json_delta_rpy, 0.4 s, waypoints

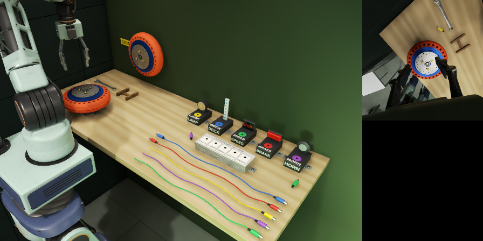R 398 405 1090, 0 0 -100, 93 -36 -1, 80. Base. Camera -281 -752 1621, 65 53 -55, 64 -77 1

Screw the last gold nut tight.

{"done": true}
